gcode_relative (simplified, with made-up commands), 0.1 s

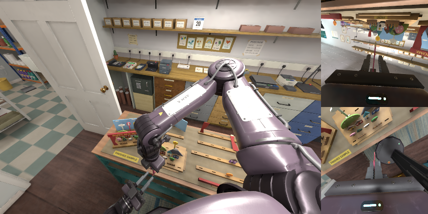R 317 -63 225, 0 0 -100, -90 -43 0, 2. L 302 -35 148, 43 -90 0, 90 43 -1, 22. Base. Head -22 42. Camera 119 -20 776, 69 -29 -66, -38 -93 0

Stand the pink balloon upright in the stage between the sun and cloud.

T1 G91 G1 X5.1 Y-5.4 Z-0.2 A0.0 B0.0 C5.3 S0.3
T2 G91 G1 X-5.6 Y12.7 Z0.1
